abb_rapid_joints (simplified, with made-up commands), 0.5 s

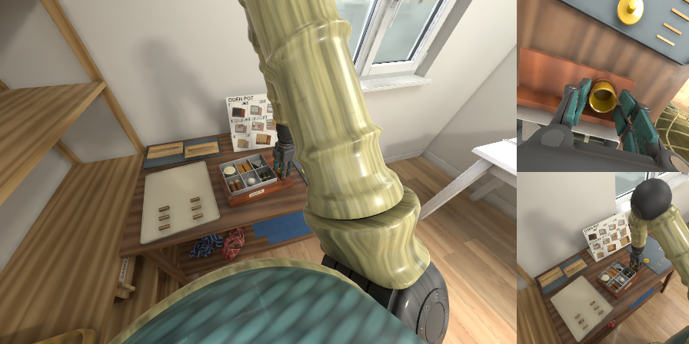R joints 140 0 -30 126 47 -26 31, 540 -446 77, 0 -1 -100, -99 15 0, 50. Torso joints 582. Head -33 46. Camera 118 -44 652, 59 -38 -72, -54 -84 0
MoveAbsJ [140.0,-0.3,-30.1,125.8,47.1,-25.9,30.6], v10, fine, tool0;
g_MoveTo 50.1;
Set_torso [582.3];
Set_head [-32.7,45.7];

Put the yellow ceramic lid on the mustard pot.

MoveAbsJ [142.6,-2.7,-33.0,125.7,44.9,-30.4,32.3], v80, fine, tool0;
Set_head [-32.5,45.7];
